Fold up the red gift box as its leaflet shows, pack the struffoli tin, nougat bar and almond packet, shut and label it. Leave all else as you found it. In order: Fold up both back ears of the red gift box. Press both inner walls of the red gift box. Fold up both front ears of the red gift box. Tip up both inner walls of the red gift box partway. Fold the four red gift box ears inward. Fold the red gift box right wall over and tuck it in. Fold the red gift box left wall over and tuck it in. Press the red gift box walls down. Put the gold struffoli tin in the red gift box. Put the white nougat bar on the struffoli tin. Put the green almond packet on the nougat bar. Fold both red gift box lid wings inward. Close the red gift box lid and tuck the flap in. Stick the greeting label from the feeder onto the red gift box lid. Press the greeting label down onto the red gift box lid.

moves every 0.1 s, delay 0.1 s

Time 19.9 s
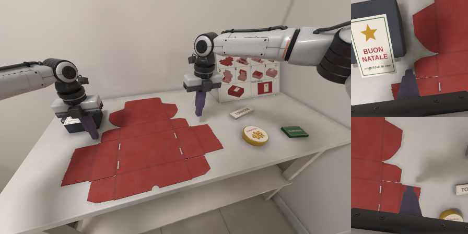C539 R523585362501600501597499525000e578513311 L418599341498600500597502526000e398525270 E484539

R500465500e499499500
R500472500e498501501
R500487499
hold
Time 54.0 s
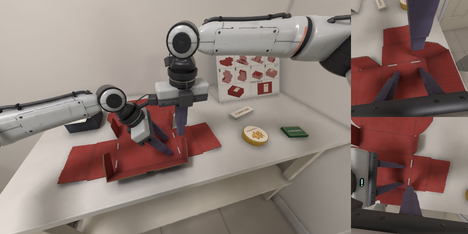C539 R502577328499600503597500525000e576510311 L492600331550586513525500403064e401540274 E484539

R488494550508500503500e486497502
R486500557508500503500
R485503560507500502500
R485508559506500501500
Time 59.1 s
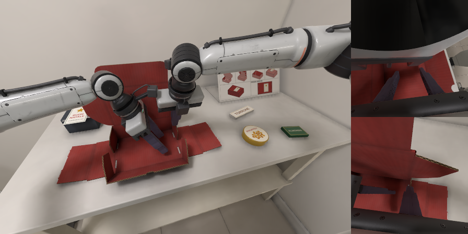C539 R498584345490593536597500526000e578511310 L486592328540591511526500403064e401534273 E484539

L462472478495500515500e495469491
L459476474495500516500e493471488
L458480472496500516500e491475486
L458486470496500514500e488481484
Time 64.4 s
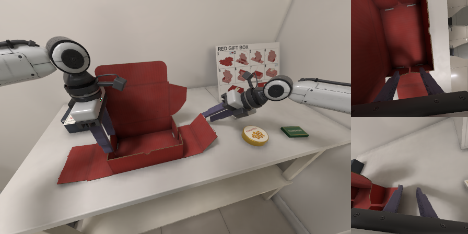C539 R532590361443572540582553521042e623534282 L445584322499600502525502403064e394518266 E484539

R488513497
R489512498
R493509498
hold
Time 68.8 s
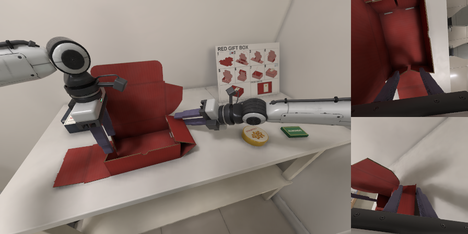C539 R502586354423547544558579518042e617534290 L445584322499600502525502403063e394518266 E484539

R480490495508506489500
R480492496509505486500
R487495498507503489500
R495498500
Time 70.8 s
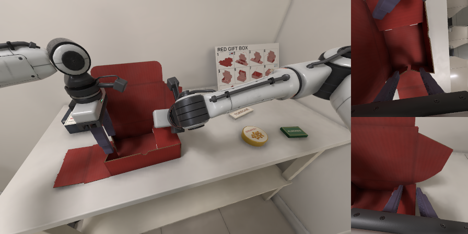C539 R489587350476568569596505528042e577523314 L445584322499600502526502403064e394518266 E484539

R501520500499499499500e500509502
R502518501500499500500e501508501
R505514503501500500500
R509510505502501501500
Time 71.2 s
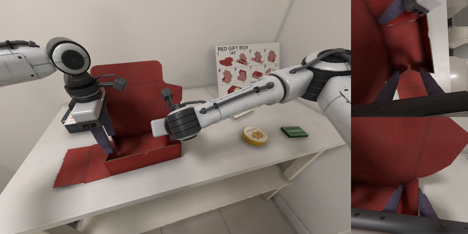C539 R489593350478568570596500529042e575526315 L445584322500600502526502403064e394518266 E484539

R510508507503500501500
R509505507503500500500
R506503505502501500500
R506503505
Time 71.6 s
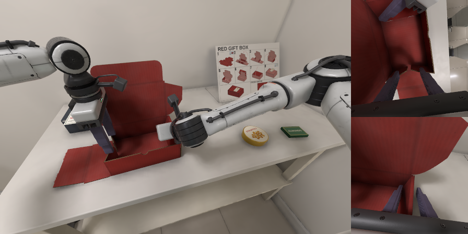C539 R492595352477565573595501530043e578528315 L445584322500600502526502403064e394518266 E484539

hold
hold
R504503505500501498465
R503503505
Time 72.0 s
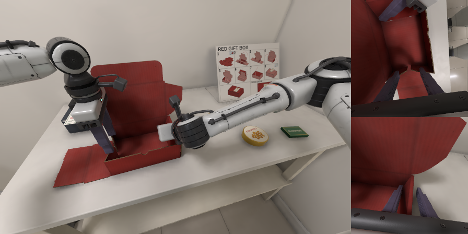C539 R492595352476564573595502530043e579529315 L445584322500600502526502403064e394518266 E484539

R502503505
R502504505
R502504505
R504505505
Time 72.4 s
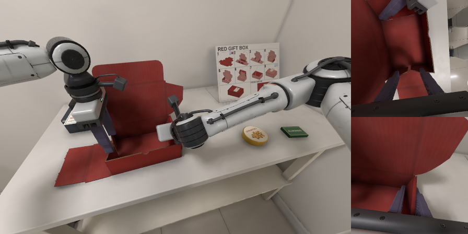C539 R492595352476564573595502530019e579529315 L445584322500600503526503403064e394518266 E484539

R501506503
hold
L499513499
hold
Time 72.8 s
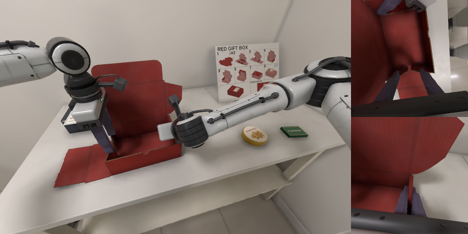C539 R493595353477564574596500529009e578529315 L445584322499600503526503403063e394518266 E484539

R497506501
hold
hold
L499508499499500500479
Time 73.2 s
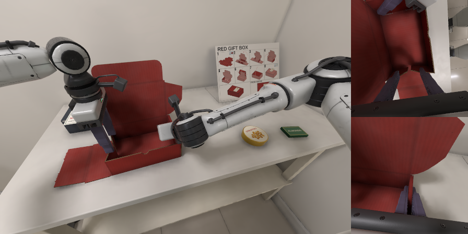C539 R493595353477564574596500529009e578529315 L445584322500600503526503403063e394518266 E484539

L498503499
R497506501 L498494499500500500500
L497485499501498500500
L490480497503489500500
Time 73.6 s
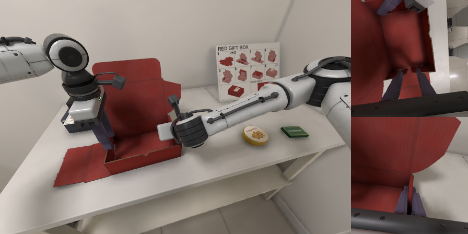C539 R493595353477564573596500530009e578529315 L445582321499600503526503404042e394518265 E484539

L481481495505480499500
L472485493507472499500
L466488492509466499500e476492469
L462493494510464497500e474496465
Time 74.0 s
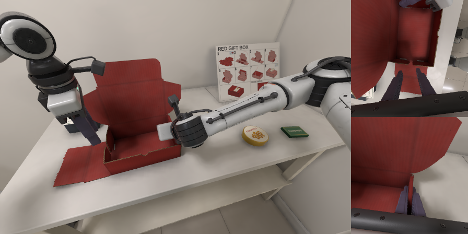C539 R492595353477564574596500529009e578529315 L435574319498599512557511419042e388514258 E484539

L461498498511464494500e473504464
L459504503513465491500e473511462
L457508505514466490500
L456510506515466490500
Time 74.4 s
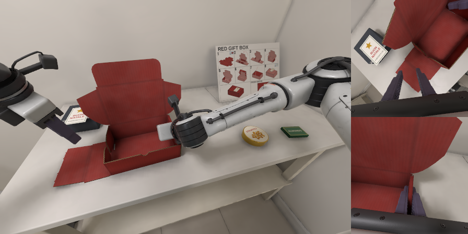C539 R492596353477564573596500529009e578529315 L418574318498596529592514463042e376516241 E484539

L456510506515467490500
L457512506514468490500
L459516505513471492500
L468529503509479496500
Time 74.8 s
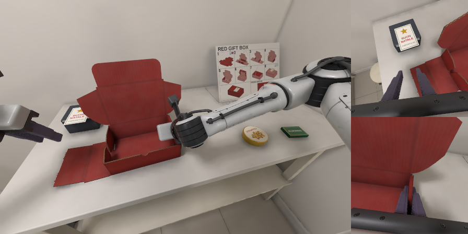C539 R492596353477564573596500529009e578529315 L398579321492588547599501514042e368524225 E484539

L479540501505488499500
L490542501501495501500e499510500
L498537500499498502500e500506505
L502524500500500502500e501505506
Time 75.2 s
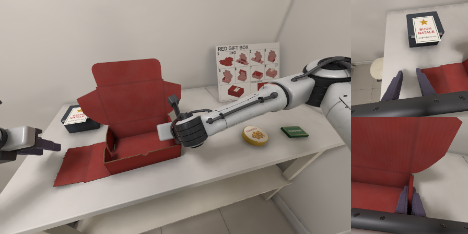C539 R492595353477564573596500529009e578529315 L391594321485585551595499530042e366531220 E484539

L502513500e501501503
L504506502e501500504
L505502503
L504500502
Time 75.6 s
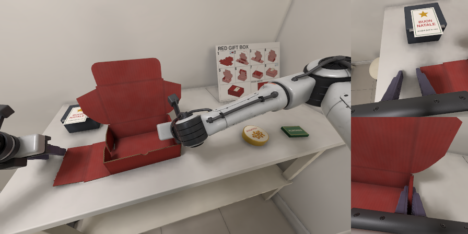C539 R492595353478564574596500529009e578528315 L392599321484585551595500530042e366532222 E484539

L504498501500500499500
L504495502501500495500
L505492502503501490500
L507491502504501487500
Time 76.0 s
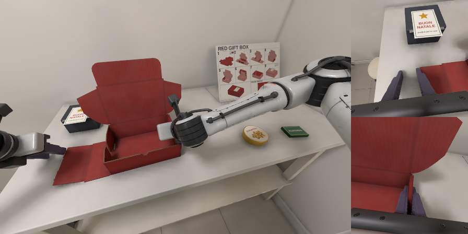C539 R493595353478564574596500529009e578528315 L392598322488585552595495530041e366532222 E484539

L508492502504501485500
L511491503505501483500
L512491504506500482500
L515491505506500482500
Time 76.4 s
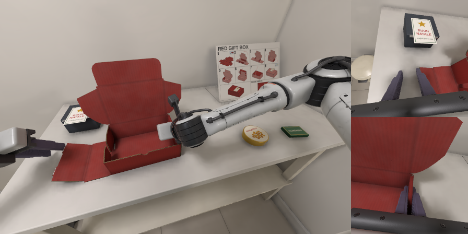C539 R493595353478564574596500529009e578528315 L396593322510580559591468528041e365534212 E484539

L516492505505501483500
L516493505504501486500
L516495506503500489500
L515502505502500494500
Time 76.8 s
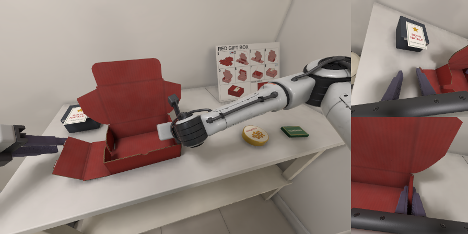C539 R493595353478564574596500529009e578528315 L401590324525573563583450526042e364535209 E484539

L513509505
L512512504
L511513503
L507509502
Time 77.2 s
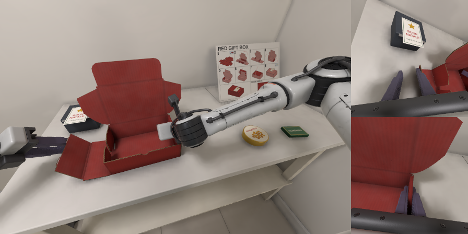C539 R493595353478564574596500529009e578528315 L406594326527572564581447525042e364536211 E484539

hold
L504502501
hold
hold
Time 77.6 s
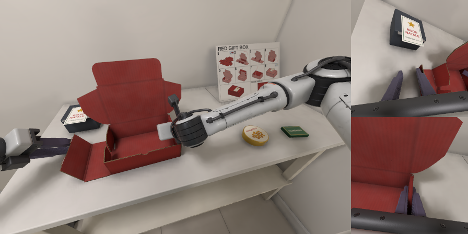C539 R493595353478564574596500529009e578528315 L407595326527571565581447525042e364537212 E484539

hold
L509500505502501491500
L518499509505501481500
L520499510506501479500
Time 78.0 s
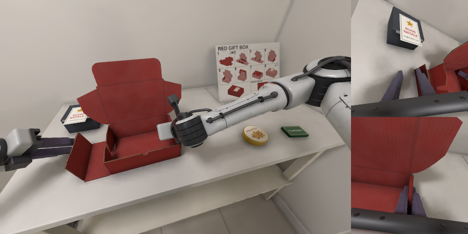C539 R493595353478564574596500529009e578528315 L410594327534567566576439523042e364537212 E484539

L520499509506500481500
L520499508505500484500e500507503
L519499507504500488500
L514497505503498494500
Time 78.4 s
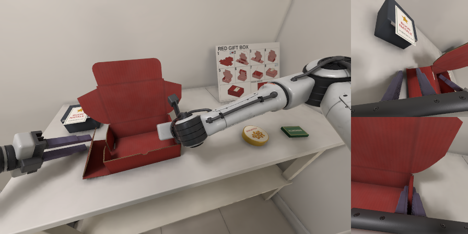C539 R493595353478564574596500529009e578528315 L419594331550550571556419517042e365541213 E484539

L510494503502497499500
L508491502502497501500
L507489502502496501500
L506491501502496502500
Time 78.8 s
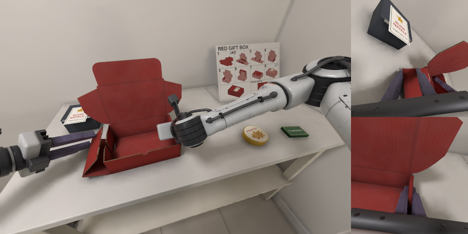C539 R493595353478564574596500528009e578529315 L422591332548546575554417516043e365540214 E484539

L506491502502496504500
L506492502501497503500
L504495501501499501500
hold
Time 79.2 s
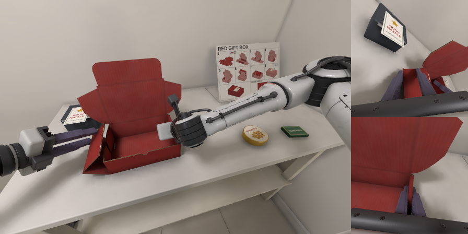C539 R493595353478564574596500529009e578528315 L425587332542546579556419517042e365536214 E484539

hold
L507498503500499501500
L515495506500499503500
L519493507500498506500
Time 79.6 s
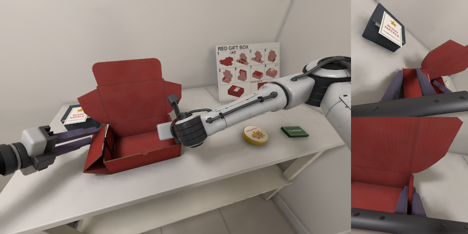C539 R493595353478564574596500529009e578528315 L426586333541546579557420517042e365536215 E484539

L520491507501496509500
L521491507501495514500
L521492508499495519500
L520496508496497525500e516481551
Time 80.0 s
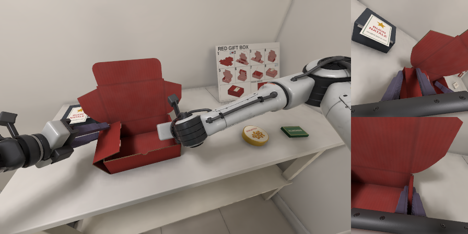C539 R493595353478564574596500529009e578528315 L435583335527552581569431521042e366538223 E484539

Re499500501 L517500506493499530500
L510506504491500533500
L506510503490500533500
L504514502491500529500
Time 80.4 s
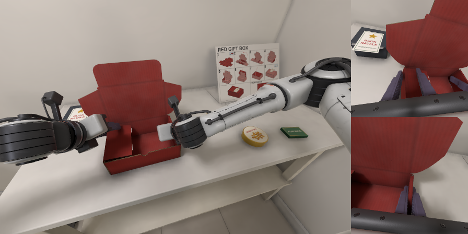C539 R493596353478564574596500528009e577529315 L441584337498566575592471527043e376529247 E484539

L503516501493500522500
L501518501495501512500
L500519501
L499518500500500500500
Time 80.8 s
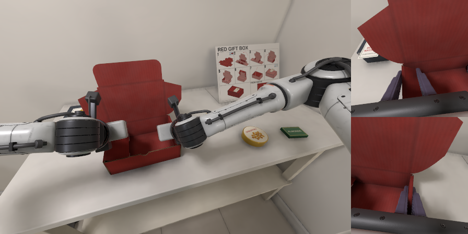C539 R493596353478564574596500528009e577529315 L442589338479569569596501529043e389524262 E484539

L497517499501500500500
L494513499502500500500
L490510500502500500500
L488506501503500501500
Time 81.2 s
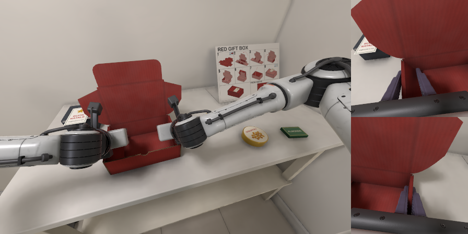C539 R493596353478564574596500528009e577529315 L440595337479567571596500528042e388528262 E484539

L488504501503499501500
L492502500502499501500
hold
hold
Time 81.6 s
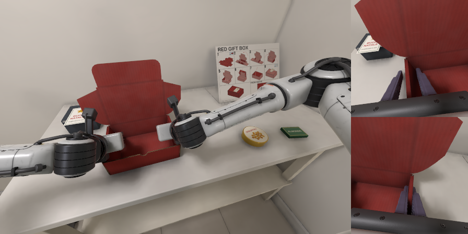C539 R492596353478564574596500529009e577529315 L438596337479564574596499528043e385530260 E484539

hold
R501505500500499500533
hold
hold
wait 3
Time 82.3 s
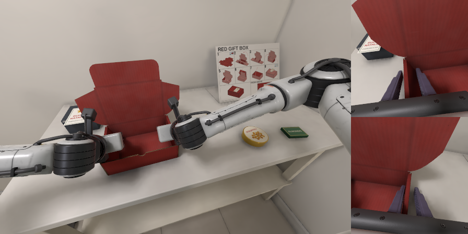C539 R493598353478564573596500529039e577529315 L437596337478564574596500529042e385530260 E484539

hold
L499500501500500500500
R502497502503500499500 L496499500502500502500
R507493505508501498500 L491496498506500506500e501498500
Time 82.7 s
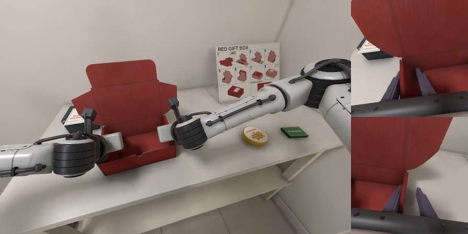C539 R492597353477564574596500530042e578530315 L436596337478564574596500529042e385530260 E484539

R510490507511501496500 L489493496507500510500
R512489506511500493500 L489490497505500512500
R514492505509501491500 L486492497503499512500
R516498506507502491500e493495500 L483497496501498511500
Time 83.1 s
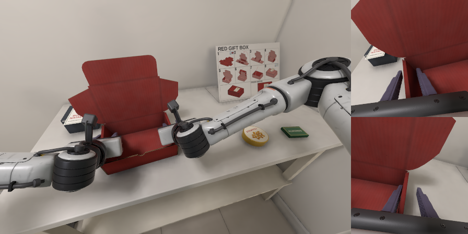C539 R494592354479554582594490531045e577529315 L435592336473554580596510526045e386528261 E484539

R516503507505503493500 L483503496500497509500
R514506507 L486507497
R511508505 L489510498
R511509505 L489513498
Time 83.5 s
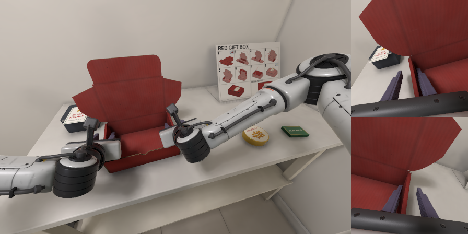C539 R496593354481551584594484531044e575527315 L433591336470549581595516526044e387528261 E484539

R510512505 L489516497e503503504
R510515505 L489519497e502504504
R510518505 L490521497e504511505
R510520505 L490523497e503514505
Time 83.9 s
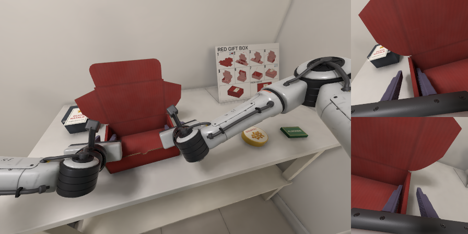C539 R496595355481553582594485531044e575529316 L433594336470551581595515526044e387529262 E484539

R510522504 L490524497e504514506
R510523504 L490526496e506515508
R510525504 L490527496
R510526504 L490528496
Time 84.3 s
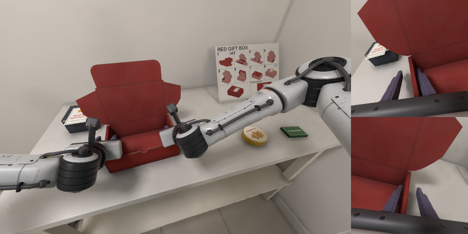C538 R495596355481556581594487531043e575529316 L433596337471554579596514526043e387529262 E484539

R511528504 L490529496
L490529497
R511530503
L489529496
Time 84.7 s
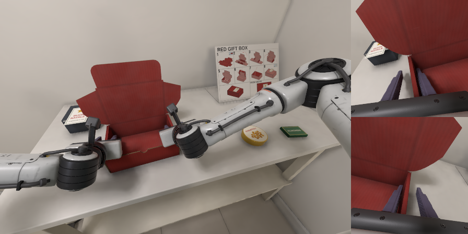C538 R495596356480555581594487532042e575530317 L433596337472555578596513525043e386530262 E484539

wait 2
R509528503507503496540 L491527497504497507518
R506525504507503496540 L493524498
R502519504508503496540 L496518500504496507500
R498510505508502498540 L499510502505496506500
